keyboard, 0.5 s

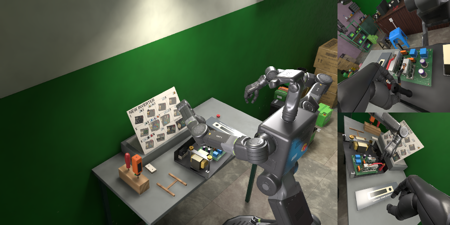R 517 1103 1690, 0 100 0, -100 0 1, 7, tips 15 31 124, 15 62 125, 6 43 74, -10 40 66, -21 39 60. L 189 1265 1575, 0 100 0, -100 0 -5, 11, tips 15 -29 124, 15 -65 125, 7 -44 64, -10 -43 57, -21 -42 52. Base. Camera 1375, 0 57 82, 100 1 0

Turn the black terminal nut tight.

L> f1 q32 z6 thumb 0 6 1 index -1 -6 1
